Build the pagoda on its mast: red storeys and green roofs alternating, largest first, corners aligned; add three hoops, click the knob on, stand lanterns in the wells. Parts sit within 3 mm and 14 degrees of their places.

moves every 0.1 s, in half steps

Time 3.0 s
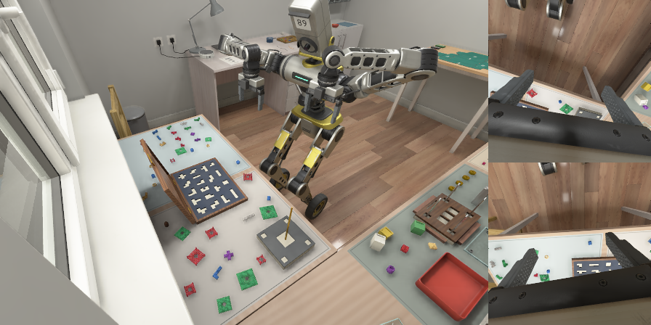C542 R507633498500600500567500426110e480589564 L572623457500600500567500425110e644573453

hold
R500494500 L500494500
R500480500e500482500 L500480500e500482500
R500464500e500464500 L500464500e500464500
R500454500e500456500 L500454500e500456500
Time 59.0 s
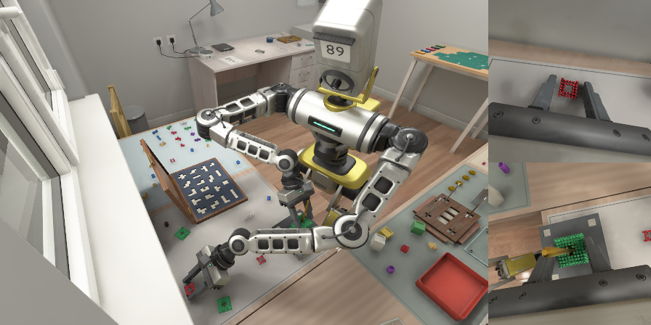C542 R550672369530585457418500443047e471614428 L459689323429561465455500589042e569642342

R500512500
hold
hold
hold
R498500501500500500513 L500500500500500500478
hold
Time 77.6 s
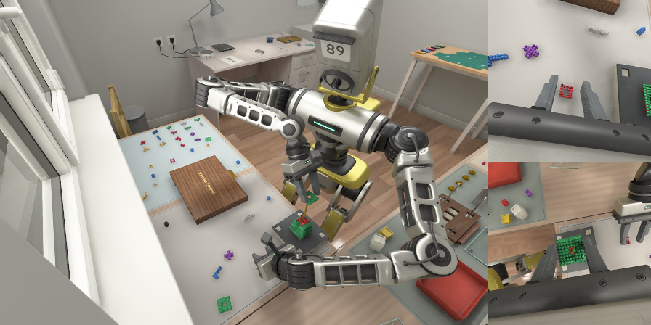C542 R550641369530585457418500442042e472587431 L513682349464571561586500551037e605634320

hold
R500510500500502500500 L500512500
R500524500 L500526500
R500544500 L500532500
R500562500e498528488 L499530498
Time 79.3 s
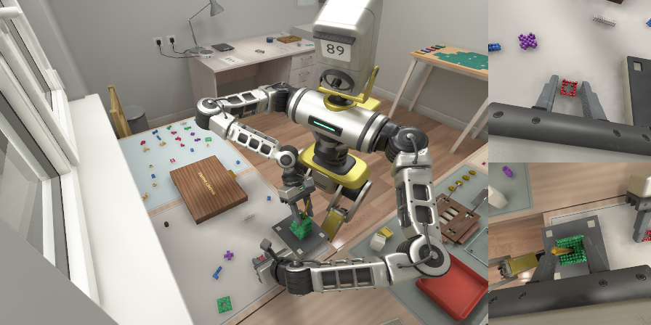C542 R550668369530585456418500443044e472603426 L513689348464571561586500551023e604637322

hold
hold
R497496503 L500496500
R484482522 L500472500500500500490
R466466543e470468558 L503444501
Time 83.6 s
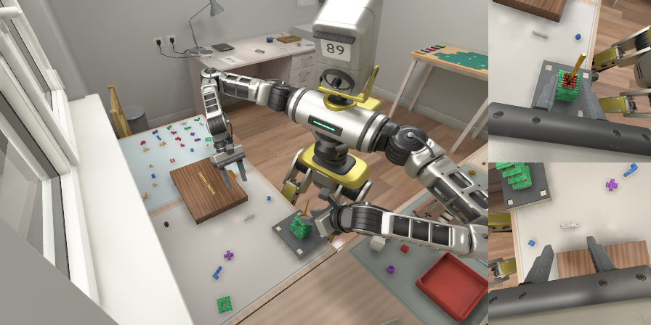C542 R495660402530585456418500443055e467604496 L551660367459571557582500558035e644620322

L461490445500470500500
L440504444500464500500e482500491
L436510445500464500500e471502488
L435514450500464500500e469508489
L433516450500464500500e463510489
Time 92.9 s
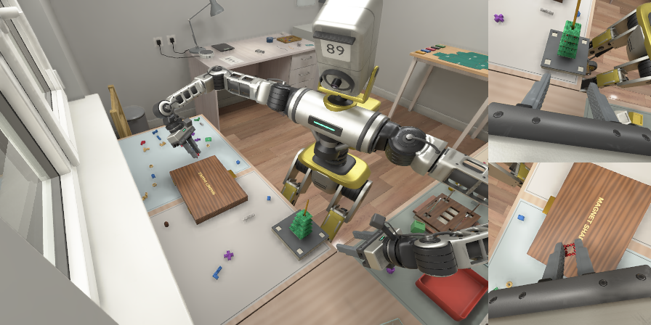C542 R455659441550585484470500405018e472606507 L572655343459571558582500557060e663611332

R583466439499470498500
R583468439499472498500e483478468
R585470439499472498500
R585472439499472498500
R583474439500472500500
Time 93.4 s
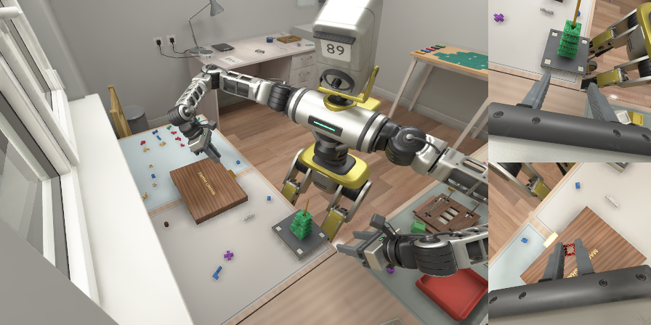C542 R479651424553585499497500400018e467601497 L572655343460571558582500557060e663611332

R583474439500472500500
R583476439499474498500e480468420
R583478439499474498500
R583478437497474499500
R585480437499476498500
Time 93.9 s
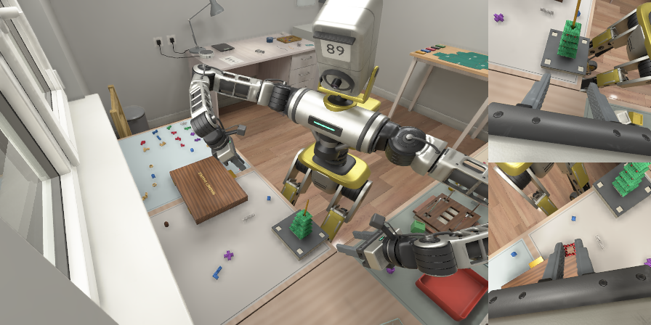C542 R502645407551585512523500403018e462593474 L572655343460571558582500557060e663611332

R585482437500478500500e503474398
R585484437500478500500e512472395
R585486437499478498500e520476395
R585488437497478499500
R585490439498480501500
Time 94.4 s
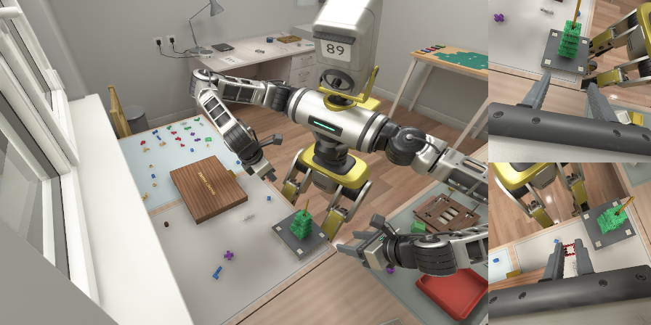C542 R523641392548585522542500409018e467587445 L572655343460571558582500557060e663611332

R585494437500482500500 L500500500
R585496437499484498500e554492402
R579498440499486498500
R569502448498488501500
R555504461498492501500
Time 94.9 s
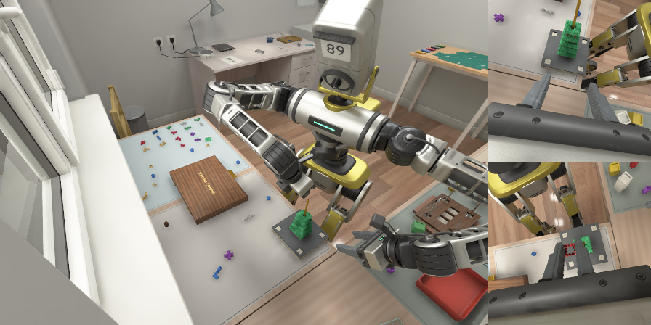C542 R547640374544585530556500417018e481586419 L572655343460571558582500557060e663611332

R534502474500494500500
R517502486
hold
R500500500
hold
hold
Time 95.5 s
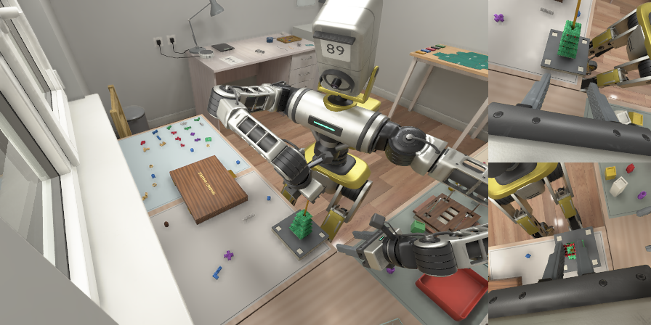C542 R550641372543585531557500418018e486587414 L572655343460571558582500557060e663611332

R500508500
R500518500
R500534500
R500548500
R500560500e498524494
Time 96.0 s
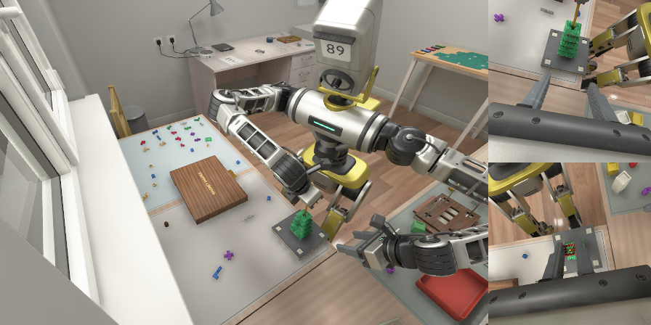C542 R550647372543585531557501418018e485590413 L572655343460571558582500557060e663611332

R500566500
R500554500
R497536499498502501500
R499520498
R500510500
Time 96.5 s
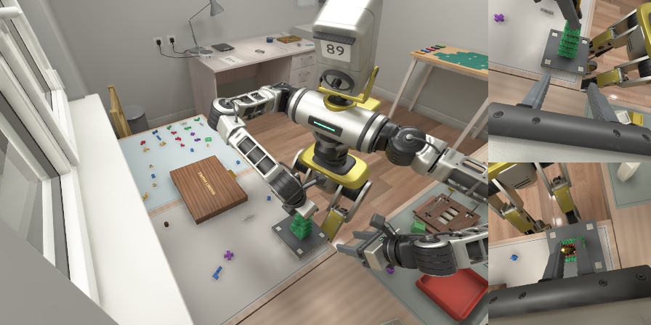C542 R550660372543585530557500418018e485596412 L572655343460571558582500557060e663611332

R500504500
hold
hold
R500498500500500500512
hold
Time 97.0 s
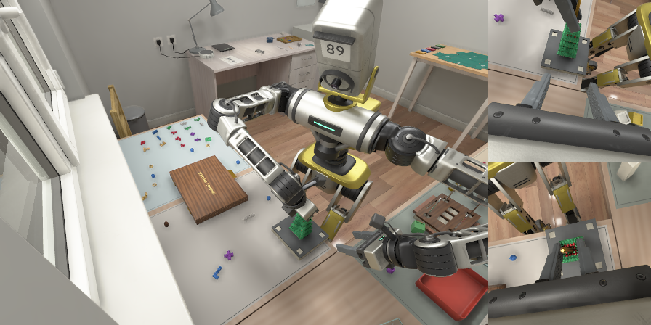C542 R550660372543585530557500418030e485596412 L572655343460571558582500557060e663611332

R495496497
R478478484
R457462478
R447470511501514497500
R444488554503530495500e434484580
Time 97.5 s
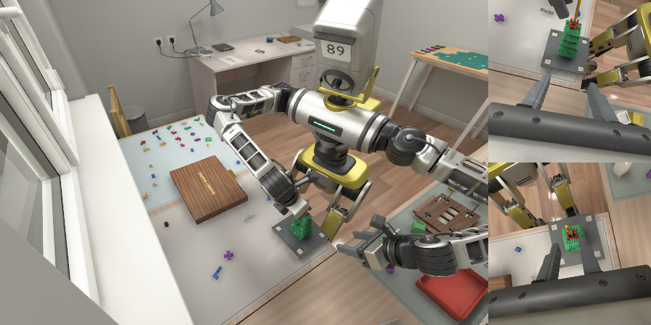C542 R542655370545585528553500415030e481594416 L572655343459571558582500557060e663611332

R443500577503538495500e427486604
R444506581501538497500e434490614
R444508581501536497500e445496621
R445510583503536495500e455502628
R446512585503536495500
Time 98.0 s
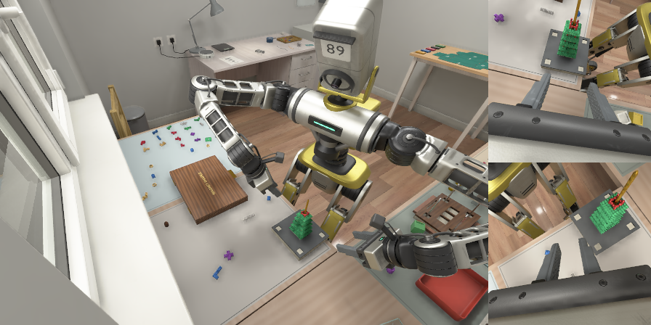C542 R527656393556582511520499402030e464592448 L572655343459571558582500557060e663611332

R446510585501538497500
R446512587501538497500
R444514588501536496500
R444514588501536496500
R444514588501536496500
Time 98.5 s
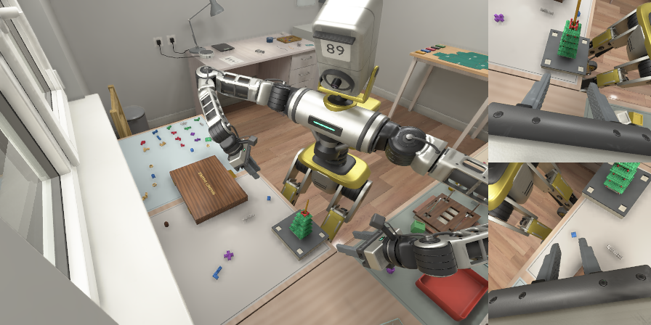C542 R513659414559580492488499401030e465600491 L572655343459571558582500557060e663611332

R443516590501536496500
R443516590501536497517
R443518590499536498500e604558613
R443518590499536496500e610558593
R443518590499536496500e610552572
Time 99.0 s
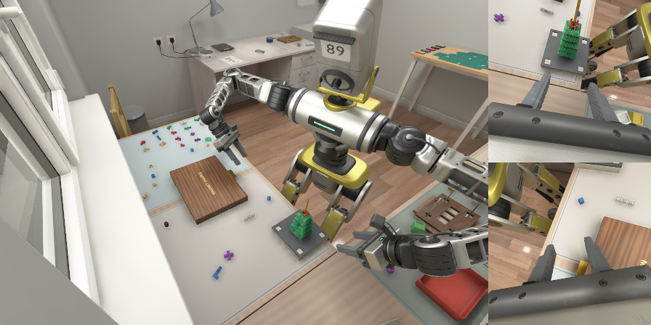C542 R497664440555577468451499413047e491616526 L572655343460571558582500557060e663611332

R441518591499536498500e604540555
R442520593499536498500e595532539
R442520594499534496500e581518528
R442520593499534496500e565512519
R440520593499536498500e552510512
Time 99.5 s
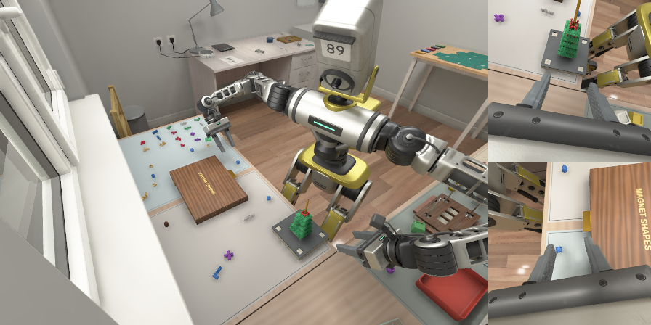C542 R482669465544575449425500434047e515624536 L572655343459571558582500557060e663611332

R440522595499536498500e540508508
R442522594497534499500e528508503
R442522593497532499500e517508501
R440524593497534499500e504508499
R440526593497534499500e495508497
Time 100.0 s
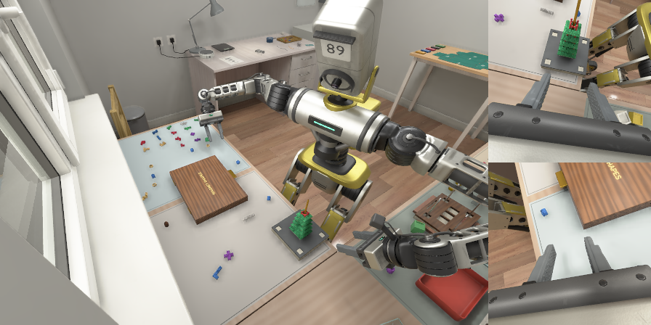C542 R466675490526572436407500463047e522626537 L572655343460571558582500557060e663611332

R444526592498532501500e486508496
R449526582500526500500e479506494
R457524569500522500500
R467516547500514500500
R480510530500508500500
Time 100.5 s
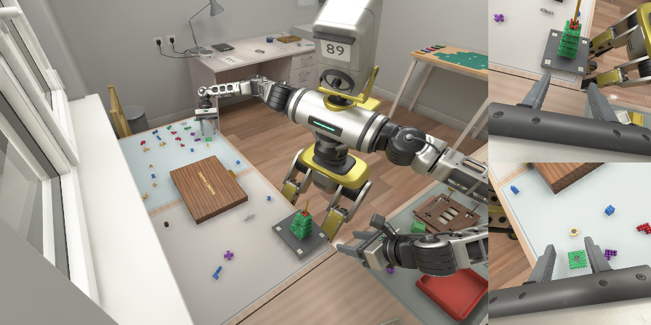C542 R454682510511571430401500485047e518628536 L572655343460571558582500557060e663611332

R490504514501504502500
hold
hold
hold
R499514498
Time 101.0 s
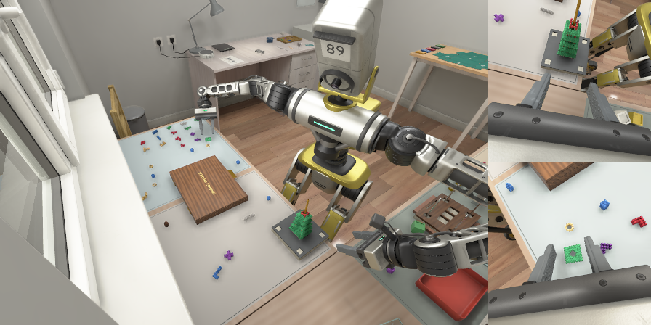C542 R453682511509571430401500486047e517628536 L572655343460571558582500557060e663611332

R499528498500502500500
R500532500
R502530499
R500522500
R500512500
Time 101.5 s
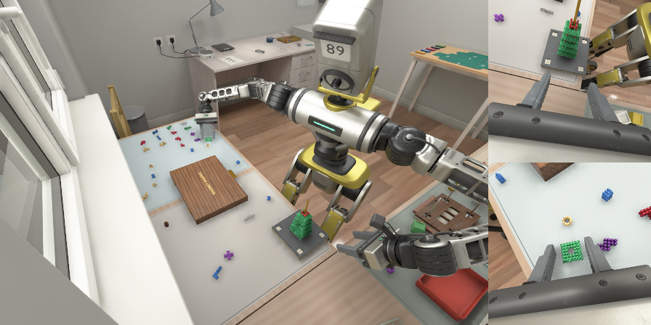C542 R453690511509571430401500487047e516631535 L572655343460571558582500557060e663611332

R500504500
hold
R500500500500500500478
hold
hold
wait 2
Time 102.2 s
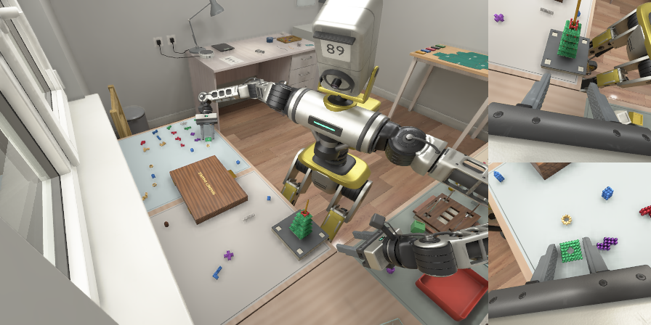C542 R453690511509571430401500487033e516631534 L572655343460571558582500557060e663611332

hold
R500496500
R500472500500500500493
R501448497500496500500e511482507
R511442488500484500504e500482506
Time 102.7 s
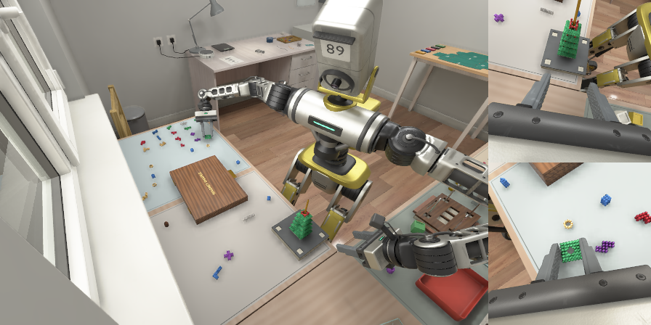C542 R453684511509571430401499486032e517629535 L572655343460571558582500557060e663611332

R521448474499470498500e492482502
R529452459499462498500
R536454448500462500500
R542458440500462500500
R546460435498462501500e496468506
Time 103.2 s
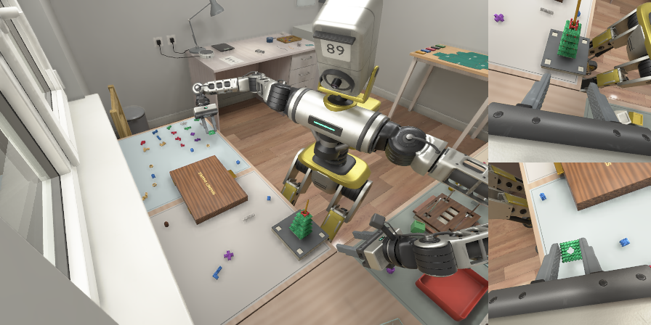C542 R462671499532571437411500455032e516624536 L572655343460571558582500557060e663611332

R547460432497462499500
R550462429499462498500e490464503
R552462426500462500500
R553464424500462500500
R553464424499462498500
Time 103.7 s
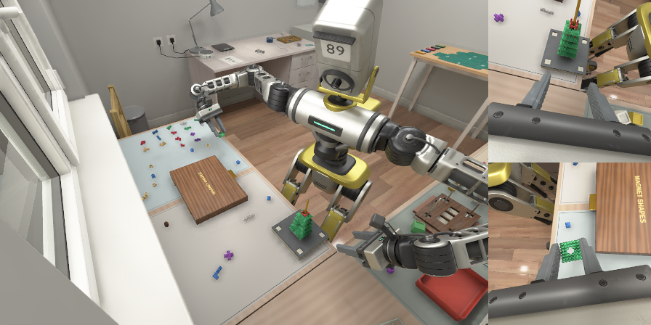C542 R476661479552571453433500426032e512616537 L572655343460571558582500557060e663611332

R554464421497464499500
R556466419498464501500
R558468418500464500500e441496473
R558470418499464498500e429496462
R557470416499464498500
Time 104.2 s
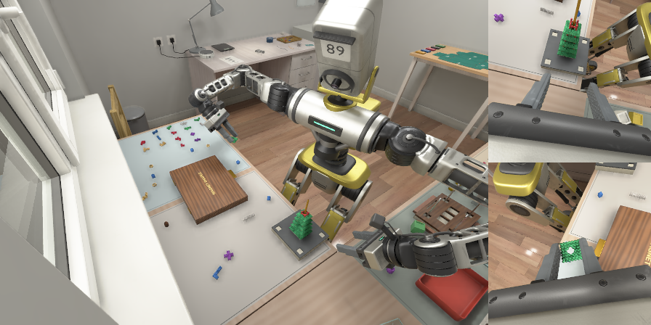C542 R492652457566571474463500407032e497613530 L572655343460571558582500557060e663611332

R556472414500464500500
R556472414498466501500
R559474416497466499500
R558476414499468498500
R556480412499468498500
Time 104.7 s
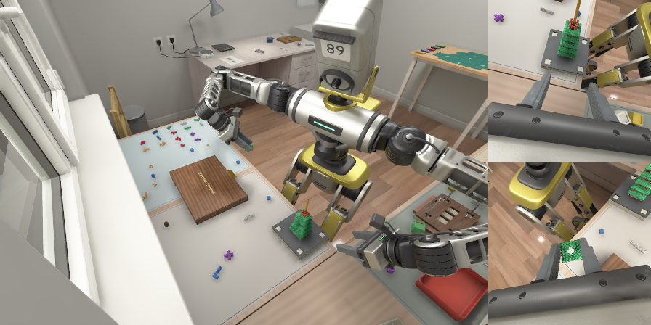C542 R508644434570571498497501400032e473606508 L572655343460571558582500557060e663611332

R556482412497470499500e436464367
R558482412498470501500
R557482410498470501500
R557486410499472498500
R557490410499474498500
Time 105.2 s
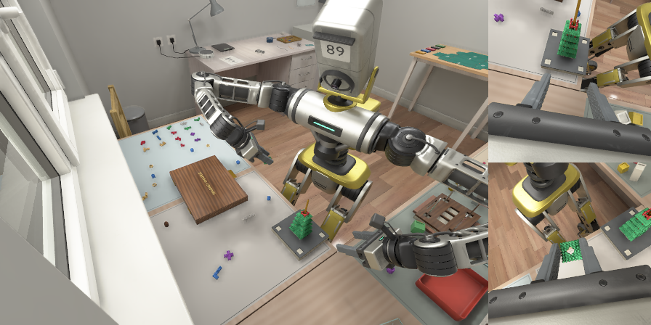C542 R524640411568571519526501404032e461598468 L572655343460571558582500557060e663611332

R557492410498476501500e516482356
R556496408498476501500e530488360
R558498407498476501500e543496366
R558502407497478499500e554502375
R557506410497482499500e562506387
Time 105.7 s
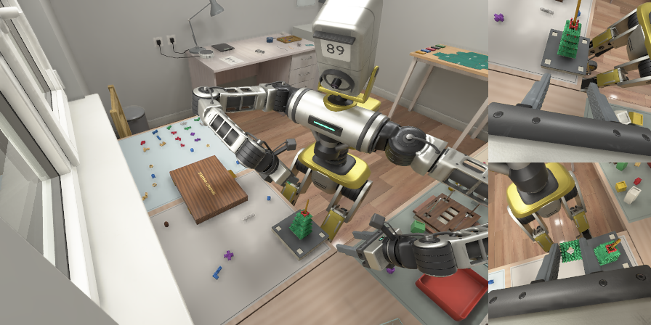C542 R540639387562571535549500413032e470596430 L572655343460571558582500557060e663611332

R554508415500484500500e568508400
R541508432498488501500e558508426
R525506454498494501500e540504455
R509502476
hold
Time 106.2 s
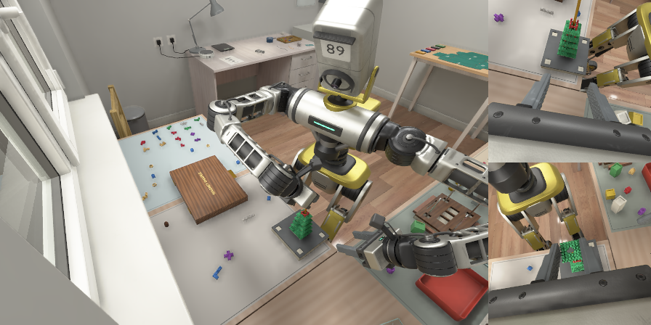C542 R550641372558571541557500418032e484598413 L572655343460571558582500557060e663611332

R499500498
hold
R500502500
R497512499
R497526499
R499546498
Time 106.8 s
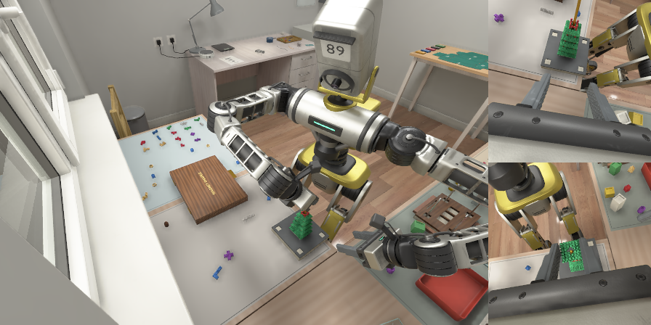C542 R550643372558571540557500418032e483599413 L572655343460571558582500557060e663611332

R500562500
R500560500
R500546500
R500528500
R500514500
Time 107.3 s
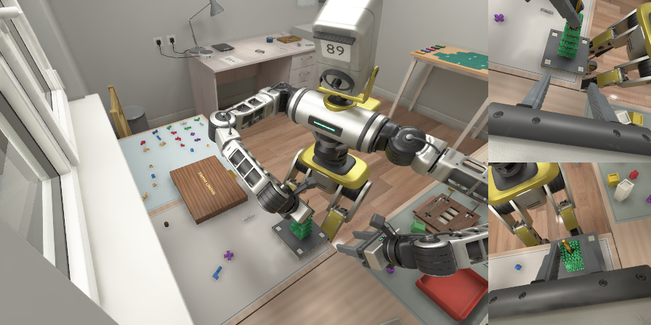C542 R550657372558571540557500418032e483607412 L572655343460571558582500557060e663611332

hold
hold
R500500500
hold
R500500500500500500514
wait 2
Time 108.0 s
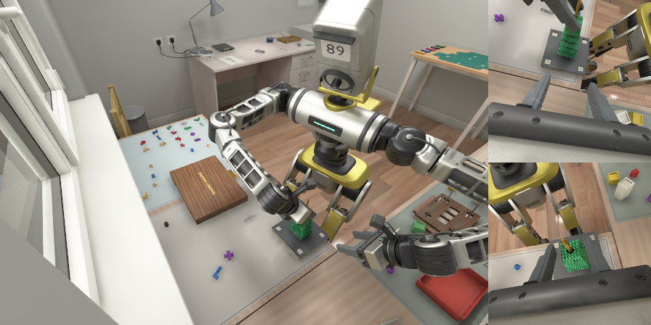C542 R550657372558571540557500418046e483607412 L572655343460571558582500557060e663611332

hold
R497496497
R476482485
R451468474500502500500e497478505
R427476488500516500500
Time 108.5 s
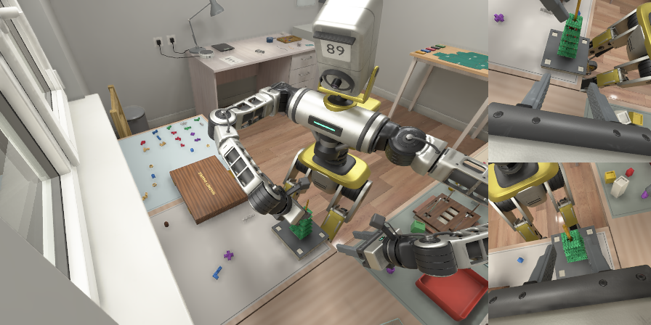C542 R543653368559571539555500417046e483605412 L572655343459571558582500557060e663611332

R409492511500530500500
R403502525500536500500
R406506528500538500500
R409510532500538500500
R410512534500536500500e458498591
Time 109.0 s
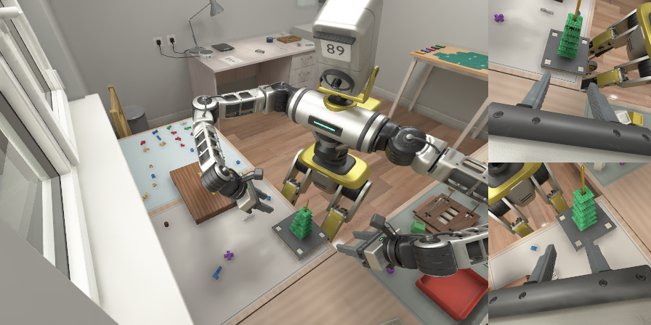C542 R517654375569571516523500403046e467605434 L572655343459571558582500557060e663611332

R412514535500536500500e467500586
R412514535500536500500e474502588
R413516537502536499500
R414514539500536500500
R414516540500538500500
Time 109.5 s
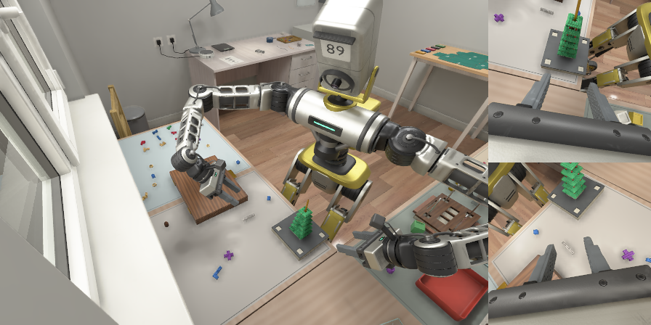C542 R495658384570571494492500400046e461606459 L572655343460571558582500557060e663611332

R414516540500538500500
R414518539500536500500
R414518539501536502487e508502563
R414518540501536502500e507502559
R415518542500536500500e510506556
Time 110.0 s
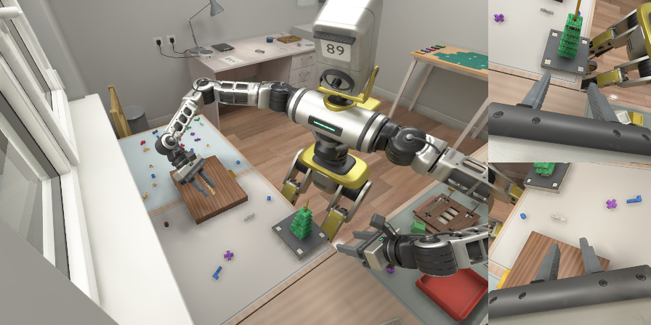C542 R469663397563571467454500411033e461608478 L572655343459571558582500557060e663611332

R415520542500538500500e510506549
R415522542500538500500e510504543
R413522543500536500500
R411522544500536500500
R414522545500538500500
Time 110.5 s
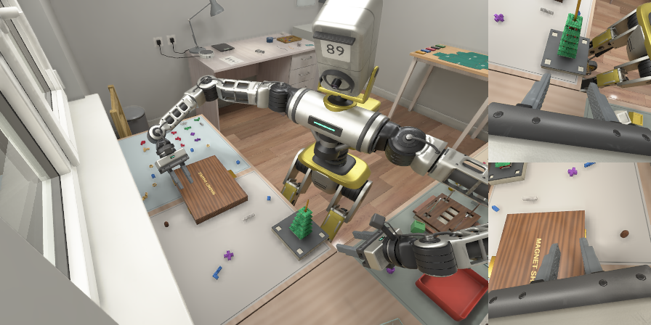C542 R445669409548570447426500433033e464610489 L572655343460571558582500557060e663611332

R412524546500538500500
R410526546500536500500
R408528547500536500500
R406530547501536502500
R408530547503536501500
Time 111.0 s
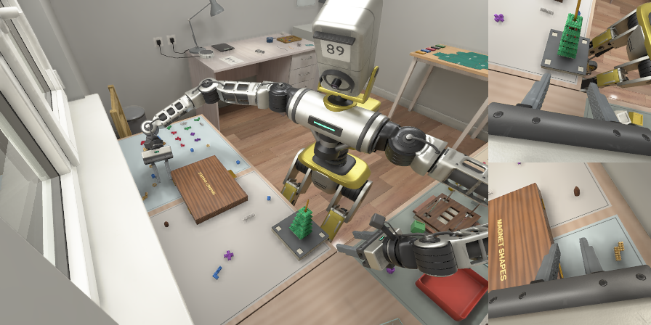C542 R420676422526571434407500463033e465614491 L572655343460571558582500557060e663611332

R419530541502532499500
R431528533500524500500
R452522522501516502500
R471514514501510502500
hold
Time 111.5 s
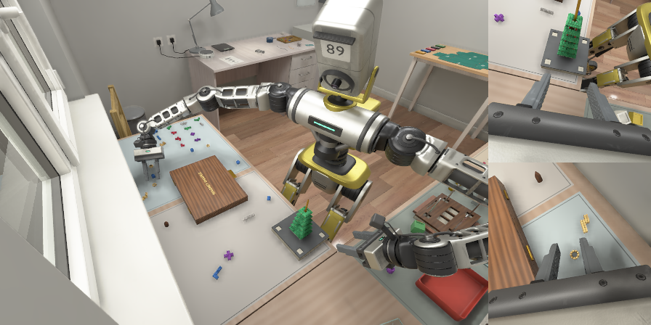C542 R406682429515571431402500479033e463619485 L572655343460571558582500557060e663611332

R496500501
hold
hold
R500500500500506500500
R498500501500512500500e505486522
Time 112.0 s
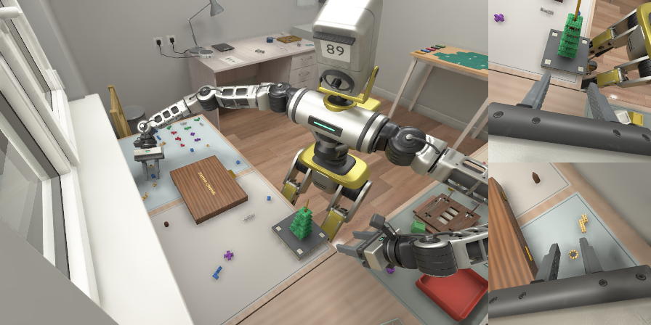C542 R405682429512571431402500482033e463619485 L572655343460571558582500557060e663611332

R496500501500520500500
R497500499500524500500
R500500500500522500500
R500500500500514500500
R498500501500506500500
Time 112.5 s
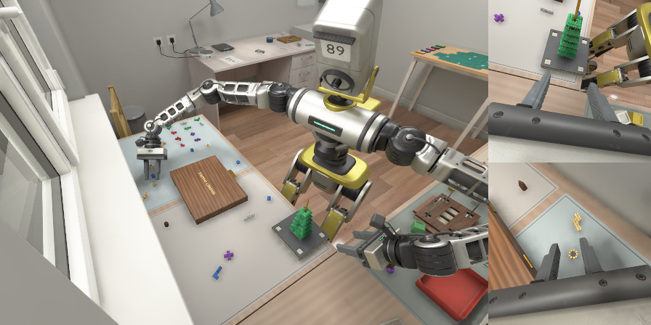C542 R405682428501571430400500499033e466615493 L572655343460571558582500557060e663611332

hold
R500500500
hold
R500502500
R500514500
R500526500
R500534500
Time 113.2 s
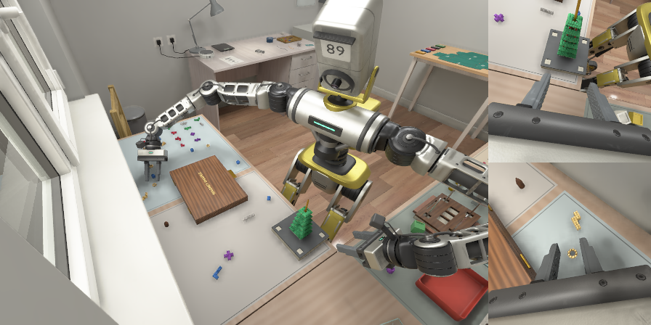C542 R405685429500571430400500499033e466617493 L572655343460571558582500557060e663611332

R500532500
R502522499
R500510500
hold
hold
